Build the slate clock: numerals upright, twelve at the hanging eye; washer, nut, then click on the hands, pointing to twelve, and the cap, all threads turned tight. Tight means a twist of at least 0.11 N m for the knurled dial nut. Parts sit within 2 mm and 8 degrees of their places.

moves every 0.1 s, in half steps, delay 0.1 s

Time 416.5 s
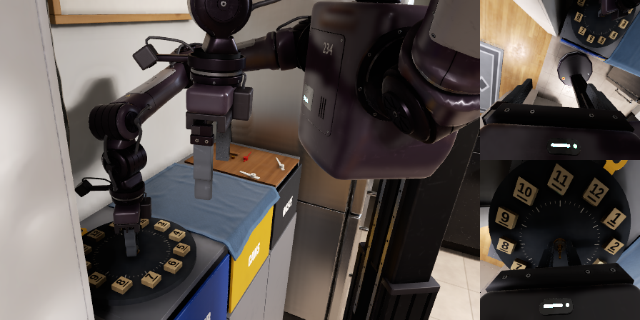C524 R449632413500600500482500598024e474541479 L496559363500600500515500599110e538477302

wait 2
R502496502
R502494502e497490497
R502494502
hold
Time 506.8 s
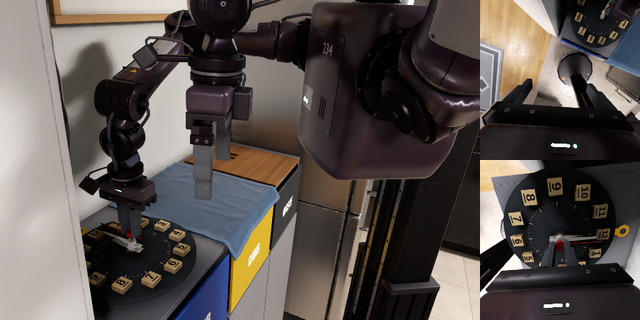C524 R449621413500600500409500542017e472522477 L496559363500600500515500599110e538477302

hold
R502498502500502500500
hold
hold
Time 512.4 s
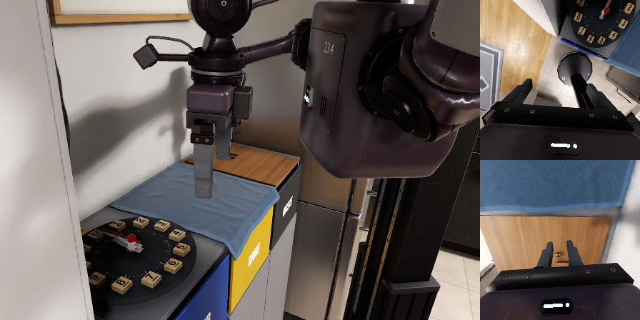C524 R495622553500600499406500535027e563524541 L496559364500600500515500599110e538477302

R535530558
R519532531
R508532508e488510503
R504520499
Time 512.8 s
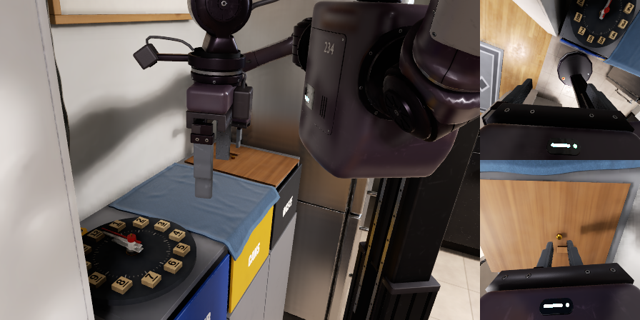C524 R501628564501600500406501534027e562524541 L496559364500600500515500599110e538477302

hold
hold
hold
hold
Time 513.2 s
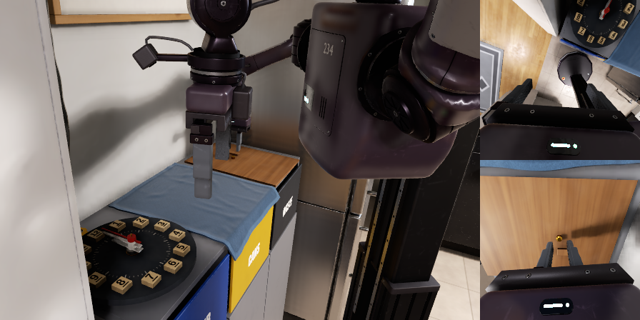C524 R501631564501600500406500534027e562525541 L496559364500600500515500599110e538478302

hold
R501498496
hold
R501498496
hold
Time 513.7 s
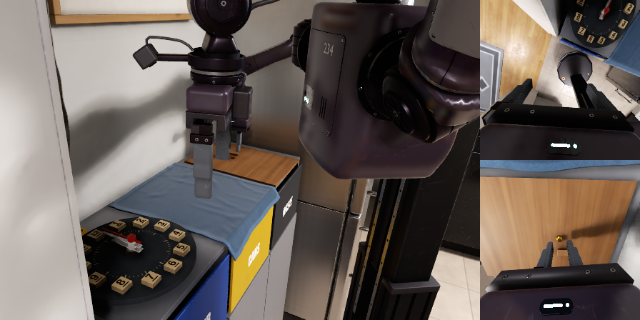C524 R501631564501600500406500534027e562525541 L496559364500600500515500599110e538478302

hold
hold
R503508497
R505518495
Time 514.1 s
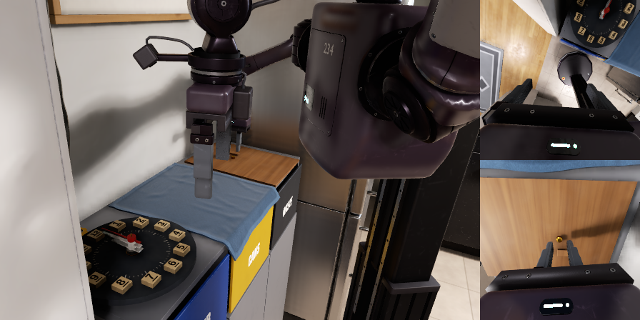C524 R501632564501600500406500534027e561525541 L496559364500600500515500599110e538478302

R503522495
R503520497
R504518499
R502514500
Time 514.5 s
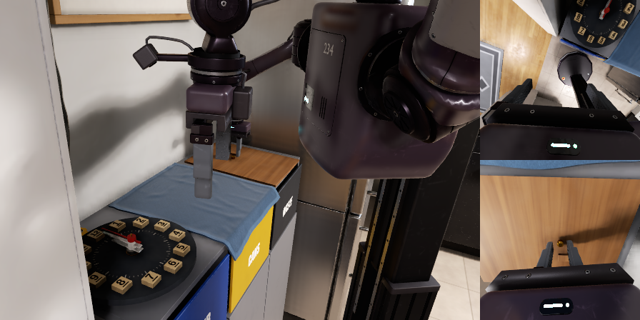C524 R501637563501600500406500534027e559525542 L496559364500600500515500599110e538478302

R502510498
R502506498
hold
hold
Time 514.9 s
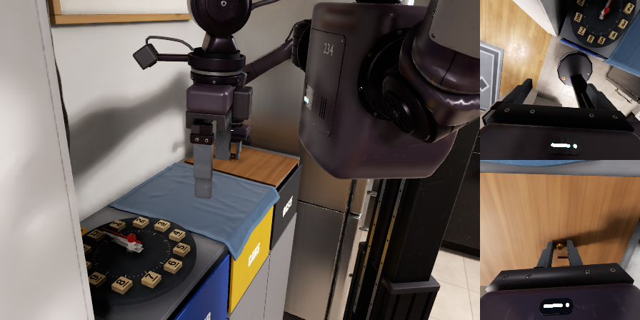C524 R501639563501600500406500534027e558525542 L496559364500600500515500599110e538478302

R502498498500500502479
hold
hold
hold
